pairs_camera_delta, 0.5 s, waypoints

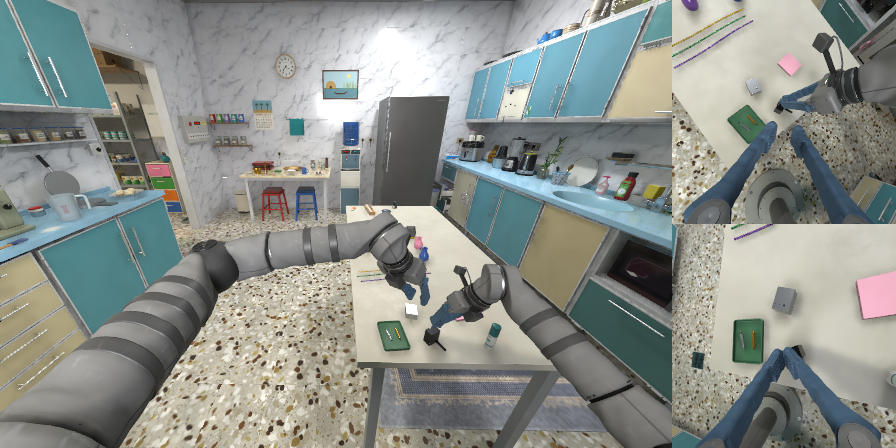R 316 306 703, -31 67 67, 94 12 31, 0. L 216 189 593, 48 66 58, 67 14 -73, 23. Camera 1461, 0 -91 -41

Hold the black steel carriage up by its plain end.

R: position x=+0 y=+6 z=+3 rotation rx=+6.1 ry=-2.5 rz=-4.6 grip=+40 | L: position x=+0 y=+0 z=+0
